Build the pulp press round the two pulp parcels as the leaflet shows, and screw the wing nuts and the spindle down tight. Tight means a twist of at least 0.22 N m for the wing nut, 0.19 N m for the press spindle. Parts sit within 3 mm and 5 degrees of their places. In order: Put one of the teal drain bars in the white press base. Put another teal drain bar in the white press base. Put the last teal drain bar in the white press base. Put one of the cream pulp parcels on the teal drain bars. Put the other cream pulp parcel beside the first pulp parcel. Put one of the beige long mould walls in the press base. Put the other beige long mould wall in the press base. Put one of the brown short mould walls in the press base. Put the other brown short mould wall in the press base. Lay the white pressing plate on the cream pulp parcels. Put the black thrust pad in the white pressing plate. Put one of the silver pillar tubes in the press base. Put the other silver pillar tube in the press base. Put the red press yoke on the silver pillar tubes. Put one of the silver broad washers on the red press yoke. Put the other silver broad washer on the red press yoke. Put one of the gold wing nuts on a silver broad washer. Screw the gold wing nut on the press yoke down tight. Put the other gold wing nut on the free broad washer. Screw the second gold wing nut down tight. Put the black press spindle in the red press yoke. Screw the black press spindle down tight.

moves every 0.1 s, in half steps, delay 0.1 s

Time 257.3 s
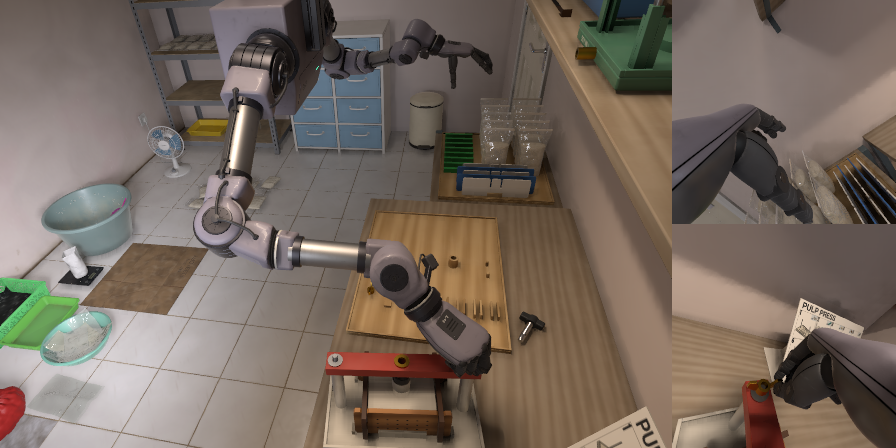C537 R547666367519598500574485435000t515540624i521558626m505548622r488543556l472540551e442618412 L601629605542590491412543520096t515512623i526395624m505394625r484394622l460398603e496625657

Rt500486501i501512499m500517503r500497507l501498506
Rt500486501i501510500m500516503r500498506l500498505
Rt500487500i501509500m500514501r500499505l500500504
Rt500487500i501509500m500513500r500500503l500500503
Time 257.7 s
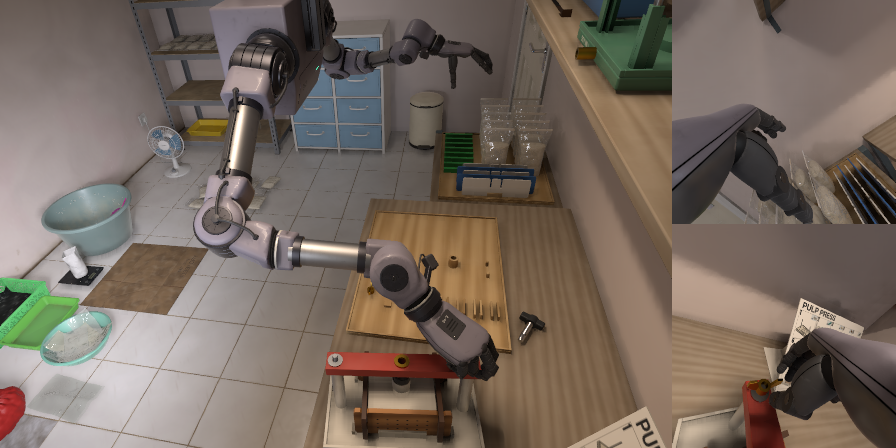C537 R547666367519598500574485435029t515525625i523570625m505568625r489540563l473537557e442618412 L601629605542590491412543520096t515512623i526395624m505394625r484394622l460398603e496625657

Rt500488500i501510500m500512500
Ri501508500m500509500
hold
Ri500502500m500502500
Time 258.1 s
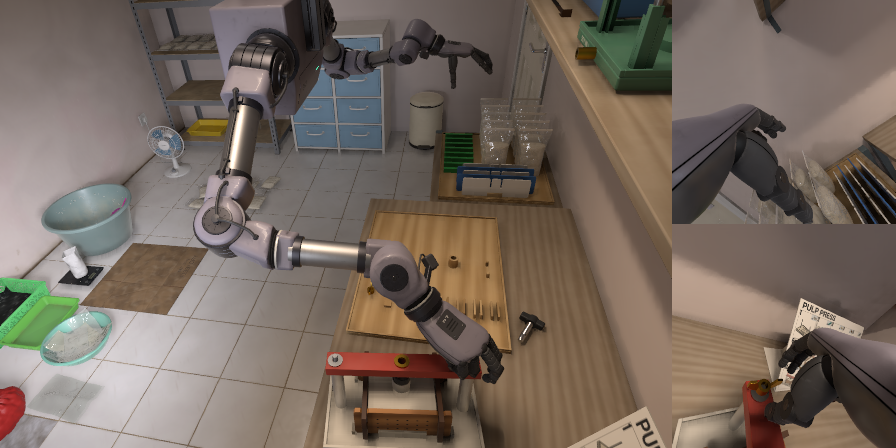C537 R547666367519598500574485435054t515512625i524581625m505581625r489540566l473538559e442618412 L601629605542590491412543520096t515512623i526395624m505394625r484394622l460398603e495625657

hold
R502500500500500502500
R513502508499502518500
R527504521500504536500
R544502530503502533500
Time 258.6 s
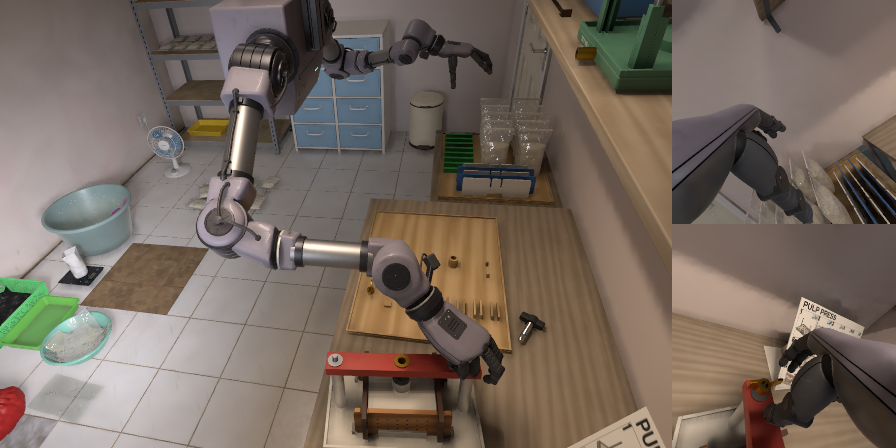C537 R548666367515599499575489434056t515511624i524582625m505582625r489540566l473538559e445621413 L601629605542591491412542520096t515512623i526395624m505394625r484394622l460398603e496625657

R551500525
R548500504
R547500486
R540498468498498500500t501502500
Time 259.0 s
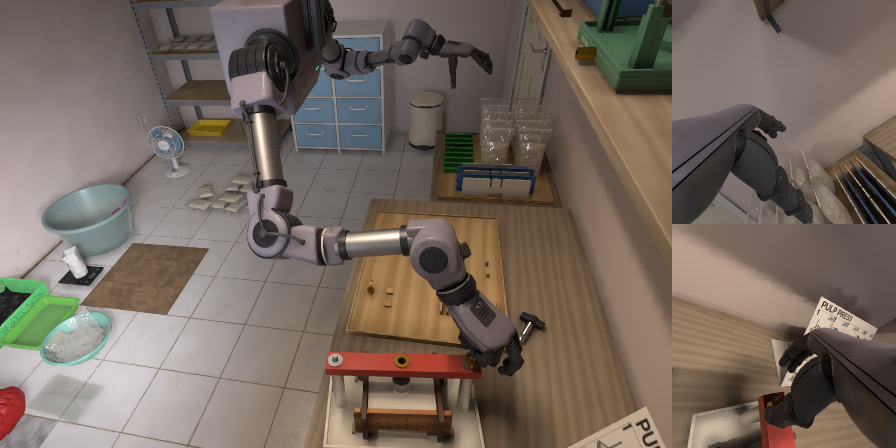C537 R556666372500600501575500434058t514509624i524582625m505582625r489540566l473538559e465632422 L601629605542591491412543520096t515512623i526395624m505394625r484394622l460398603e496625657

R522498455498496500500t501504500
R494500452498496500500t501505500
R473500457500496500500t500506500
R456500474500494500500
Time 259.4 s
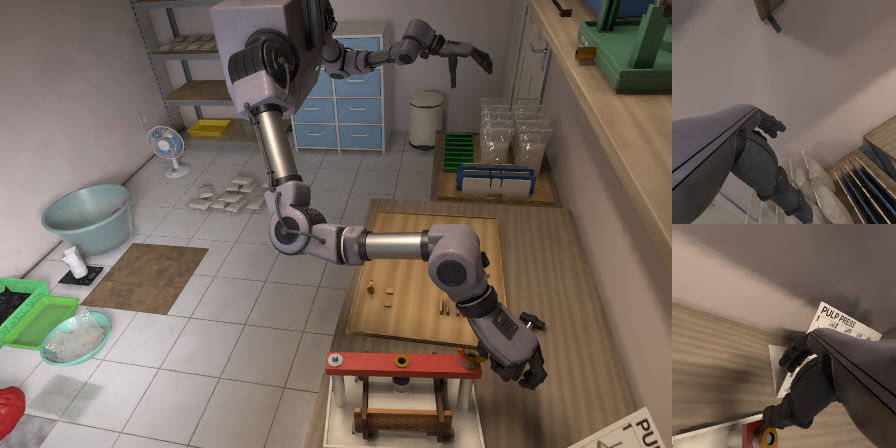C537 R561666364500600500576500436058t516509624i524582625m505582625r489540566l473538559e474630422 L601629605542590491412543520096t515512623i526395624m505394625r484394622l460398603e495625657

R448500493498494500500t497503499
R452502520500492500500
R465504541500492500500t497497500
R489504551500490500500
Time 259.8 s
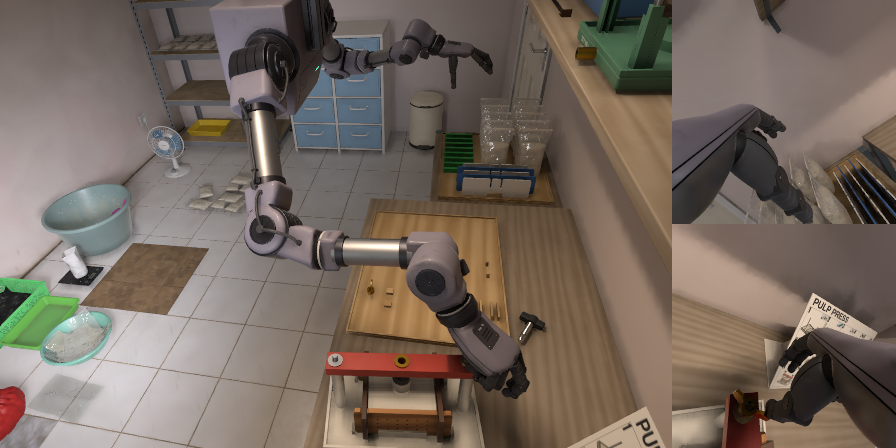C537 R552666362500600500579500439050t516517624i524582625m505582625r489540566l473538559e461626416 L601629605542590491412543520096t515512623i526395624m505394625r484394622l460398603e496625657

R509504554502490500500t499494501
R531502542502490500500t500494500
R548500526502490500500t501495500
R554498503500490500500t502496500
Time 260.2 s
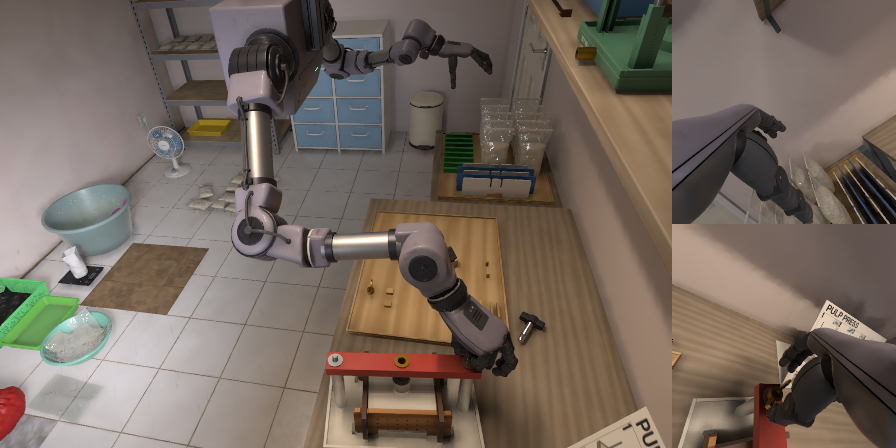C537 R553667372500600500583500445055t512512624i524582625m505582625r489540566l473538559e458628418 L601629605542591491412543520096t515512623i526395624m505394625r484394622l460398603e496625657

R550498482500488500500t503499500
R532500465500488500500t504502500
R514498454500488498500t503505500
R489498456498488498500t502508500
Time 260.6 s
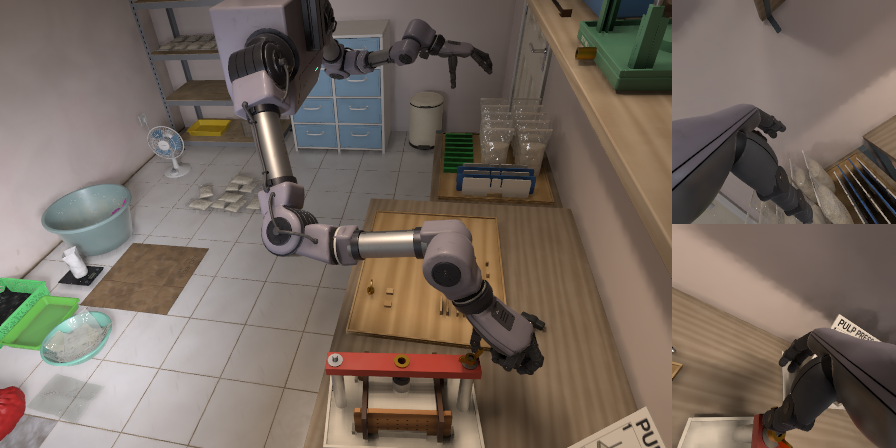C537 R562667370500600500588501452063t515504624i524582625m505582625r489540566l473538559e471630421 L601629605542590491412543520096t515512623i526395624m505394625r484394622l460398603e495625657

R468498462498486500500t499508500
R452502484498486502500t498506500
R448502505500486500500t496502500
R457504529500486500500t497499501
